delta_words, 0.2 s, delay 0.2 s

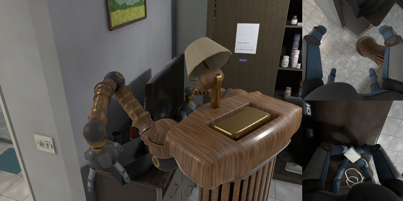R 280 1119 2011, -3 99 13, 56 13 -82, 50, tips 0 -35 179, 30 0 179, 0 34 180, -31 0 179. L -227 741 906, -1 91 40, 51 -34 79, 195, tips 0 110 179, 110 0 179, 0 -110 179, -110 0 179. Camera 2220, -2 42 91, 100 4 0

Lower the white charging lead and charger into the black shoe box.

R down 2 away 1 tipaway 0 close 3t500502500i492500498m500495498r509500498 L right 0
